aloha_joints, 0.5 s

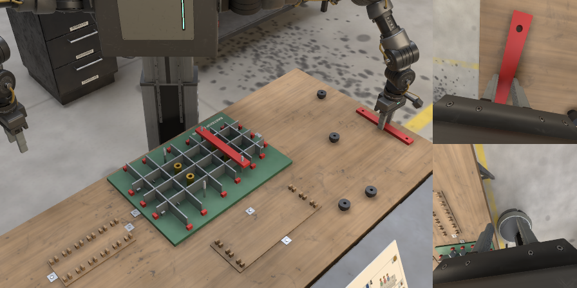R joints 112 57 -121 124 -74 4 -162, 420 -379 204, 0 0 -100, -70 -72 0, 50. L joints 77 101 -132 77 -36 14 -72, 115 767 14, 0 0 -100, 61 -79 0, 28. Torso joints 835. Base. Camera 1426 159 1124, -74 1 -68, 1 100 1
[1.339, 1.770, -2.298, 1.336, -0.632, 0.240, -1.250, 0.25, 1.962, 0.996, -2.105, 2.162, -1.287, 0.065, -2.820, 0.45, 0.835, 0.000, 0.000, 0.000]

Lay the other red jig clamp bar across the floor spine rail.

[1.221, 1.940, -1.825, 1.509, -0.993, 0.160, -1.318, 0.00, 1.961, 0.999, -2.106, 2.159, -1.286, 0.065, -2.826, 0.45, 0.835, 0.000, 0.000, 0.000]
